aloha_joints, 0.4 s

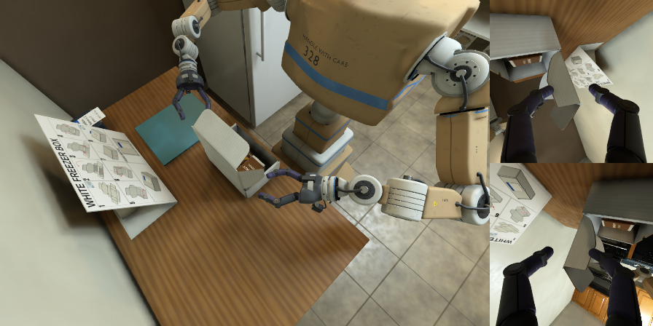R joints 51 68 -51 111 -31 11 -38, 480 -222 1001, 52 77 -38, -85 44 -30, 57, tips 0 -37 146, 0 36 147. L joints 39 45 -28 116 -52 -11 -39, 477 128 1001, 53 -76 -38, 85 44 30, 56, tips 0 36 146, 0 -36 146. Torso joints 469. Base. Camera 634 281 1574, -25 -39 -89, -75 66 -8
[0.683, 0.777, -0.485, 2.025, -0.911, -0.191, -0.681, 0.45, 0.000, 0.036, 0.146, 0.000, -0.036, 0.146, 0.882, 1.194, -0.895, 1.936, -0.534, 0.187, -0.661, 0.45, 0.000, -0.037, 0.146, 0.000, 0.036, 0.147, 0.469, 0.000, 0.000, 0.000]

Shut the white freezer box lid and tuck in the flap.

[1.019, 0.736, -0.666, 1.658, -1.133, 0.128, -1.208, 0.45, 0.000, 0.037, 0.146, 0.000, -0.037, 0.146, 1.254, 1.005, -1.068, 1.535, -0.940, 0.494, -1.269, 0.45, 0.000, -0.038, 0.146, 0.000, 0.037, 0.147, 0.469, 0.000, 0.000, 0.000]
